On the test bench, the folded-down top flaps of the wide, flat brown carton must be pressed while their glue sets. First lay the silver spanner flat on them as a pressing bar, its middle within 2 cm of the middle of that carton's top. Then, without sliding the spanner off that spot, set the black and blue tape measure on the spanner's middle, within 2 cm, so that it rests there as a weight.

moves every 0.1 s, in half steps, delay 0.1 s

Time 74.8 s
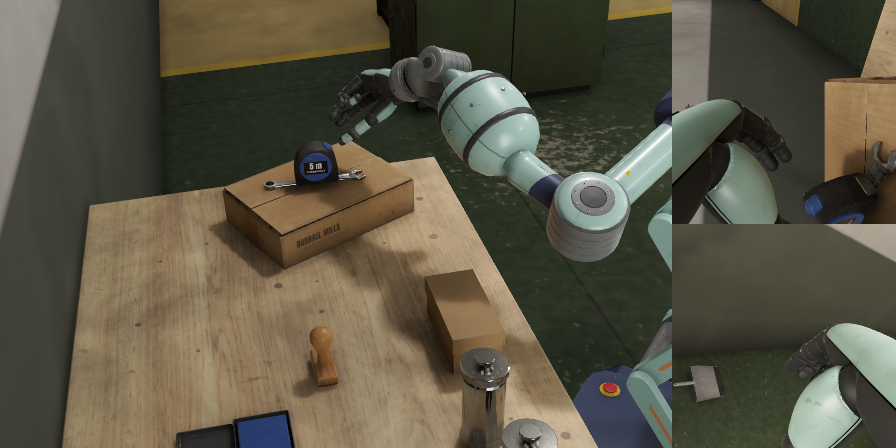C533 R569616643500600500419500558096t515488623i521606624m504606625r487607622e652584682 L494661576422561489514500401060t515490624i523416625m507415626r490460566e575657490

L549462501
L537474499
L521486498
hold
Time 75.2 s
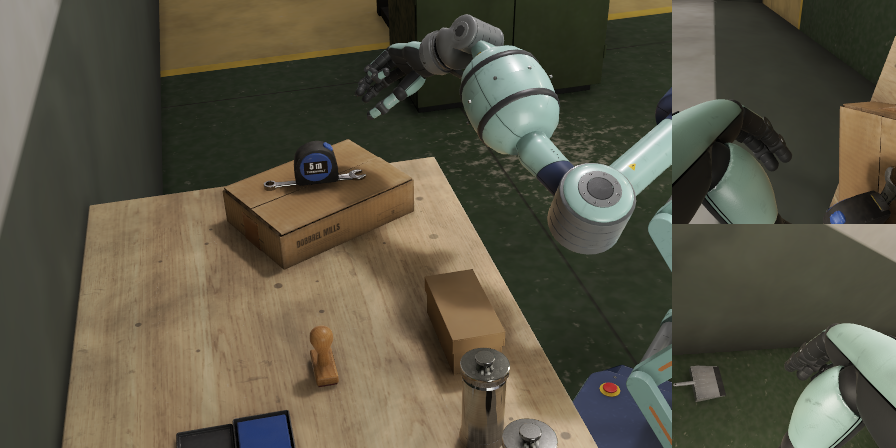C533 R569616643500600500419500558096t515488623i521606624m504606625r487607622e652584682 L505653577422561489514500401060t515491624i523416625m507415626r490460566e575653488

hold
hold
L503500494
hold
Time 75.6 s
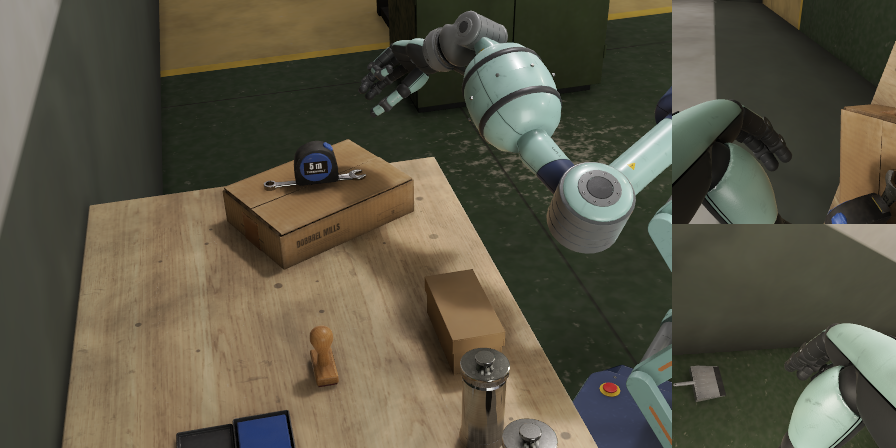C533 R569616643500600500419500558096t515488623i521606624m504606625r487607622e652584682 L505652578422562489514500401060t515491624i523416625m507415626r490460566e574653489

hold
hold
hold
hold
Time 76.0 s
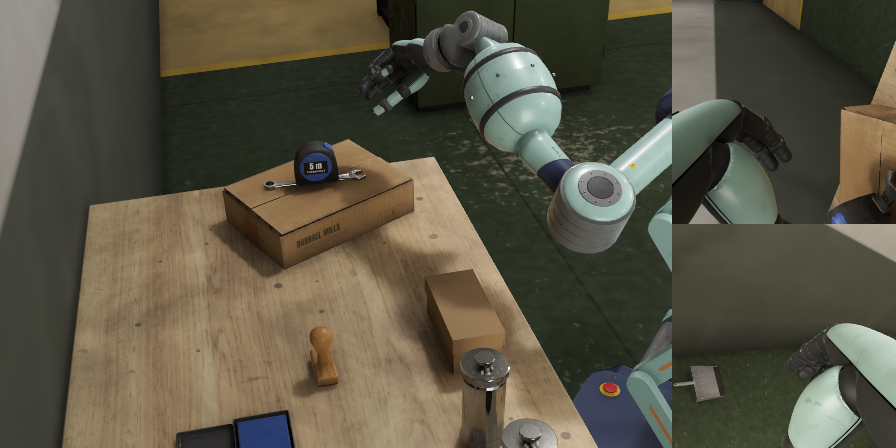C533 R569616643500600500419500558096t515488623i521606624m504606625r487607622e652584682 L505652578422562489514500401060t515491624i523416625m507415626r490460566e575653489

done
